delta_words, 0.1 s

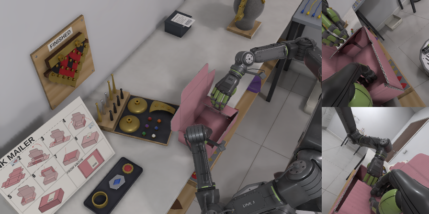R 261 1150 943, -24 91 -32, -55 -40 -73, 7, tips 16 39 121, 21 58 123, 4 63 124, -13 66 122, -27 68 109. L 170 1242 805, -11 99 -1, -50 -6 -86, 58, tips 14 -10 124, 20 -83 125, 4 -82 125, -12 -78 122, -27 -80 109. Base. Camera 1262, 0 77 63, 100 0 0

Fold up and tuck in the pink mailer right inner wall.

R down 7 tipaway 5 tipright 4 open 16t498486504i500511502m500507501r500502500l500502500 L down 12 near 3 tipnear 2 tipleft 1 close 2t501498500i501501500m500500500r500500500l500500500 B500500500
